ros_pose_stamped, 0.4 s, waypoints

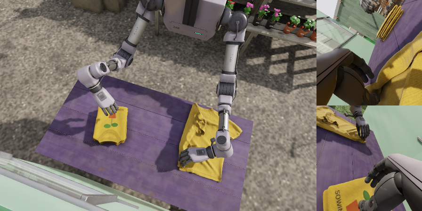R 577 -256 159, 3 6 -100, 50 86 7, 36, tips 15 21 124, 23 73 125, 5 72 125, -13 73 122, -34 74 110. L 689 199 34, 47 -35 -81, -15 87 -47, 31, tips 15 -24 125, 23 -70 125, 5 -70 125, -13 -70 122, -33 -71 109. Base. Camera 908 110 1138, -39 -13 -91, -33 94 1
right_pose: {position: {x: 0.5768, y: -0.2558, z: 0.1591}, orientation: {x: 0.260, y: 0.965, z: 0.033, w: 0.004}}
right_gripper: {position: 0.0362}
right_thumb: {thumb_x: 0.0148, thumb_y: 0.0211, thumb_z: 0.1244}
right_index: {index_x: 0.0228, index_y: 0.0726, index_z: 0.1253}
right_middle: {middle_x: 0.0050, middle_y: 0.0720, middle_z: 0.1249}
right_ring: {ring_x: -0.0131, ring_y: 0.0725, ring_z: 0.1216}
right_little: {little_x: -0.0336, little_y: 0.0737, little_z: 0.1096}
left_pose: {position: {x: 0.6889, y: 0.1993, z: 0.0343}, orientation: {x: -0.132, y: 0.942, z: -0.217, w: 0.218}}
left_gripper: {position: 0.0315}
left_thumb: {thumb_x: 0.0155, thumb_y: -0.0236, thumb_z: 0.1248}
left_index: {index_x: 0.0225, index_y: -0.0700, index_z: 0.1252}
left_middle: {middle_x: 0.0050, middle_y: -0.0701, middle_z: 0.1252}
left_ring: {ring_x: -0.0128, ring_y: -0.0702, ring_z: 0.1219}
left_little: {little_x: -0.0331, little_y: -0.0709, little_z: 0.1090}
base: {forward: 0.0000, left: 0.0000, turn_left: 0.000}

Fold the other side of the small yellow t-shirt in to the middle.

right_pose: {position: {x: 0.5769, y: -0.2556, z: 0.1590}, orientation: {x: 0.260, y: 0.965, z: 0.033, w: 0.004}}
right_thumb: {thumb_x: 0.0150, thumb_y: 0.0214, thumb_z: 0.1243}
right_index: {index_x: 0.0224, index_y: 0.0727, index_z: 0.1252}
right_ring: {ring_x: -0.0134, ring_y: 0.0725, ring_z: 0.1216}
right_little: {little_x: -0.0340, little_y: 0.0738, little_z: 0.1096}
left_pose: {position: {x: 0.6848, y: 0.2201, z: 0.0758}, orientation: {x: -0.128, y: 0.952, z: -0.197, w: 0.196}}
left_gripper: {position: 0.0318}
left_thumb: {thumb_x: 0.0155, thumb_y: -0.0237, thumb_z: 0.1248}
left_index: {index_x: 0.0230, index_y: -0.0707, index_z: 0.1250}
left_middle: {middle_x: 0.0050, middle_y: -0.0709, middle_z: 0.1251}
left_ring: {ring_x: -0.0127, ring_y: -0.0703, ring_z: 0.1219}
left_little: {little_x: -0.0330, little_y: -0.0710, little_z: 0.1089}
base: {forward: 0.0000, left: -0.0001, turn_left: 0.000}
